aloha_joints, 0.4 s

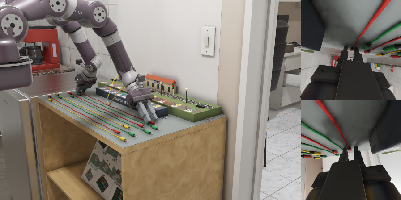R joints -9 68 22 63 -59 55 -33, 517 -274 18, 0 -71 -71, 100 0 1, 21. L joints -3 66 26 61 -64 53 -35, 515 328 18, -1 72 -69, -100 -1 0, 21. Torso joints 813. Base. Camera -167 -1174 408, 58 77 -27, 80 -61 -1
[-0.047, 1.158, 0.453, 1.059, -1.116, 0.932, -0.603, 0.23, -0.159, 1.184, 0.388, 1.093, -1.032, 0.954, -0.578, 0.23, 0.813, 0.000, 0.000, 0.000]

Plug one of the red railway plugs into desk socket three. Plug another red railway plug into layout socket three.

[-0.045, 1.165, 0.450, 1.056, -1.113, 0.926, -0.615, 0.00, -0.159, 1.193, 0.386, 1.087, -1.031, 0.953, -0.580, 0.00, 0.813, 0.000, 0.000, 0.000]
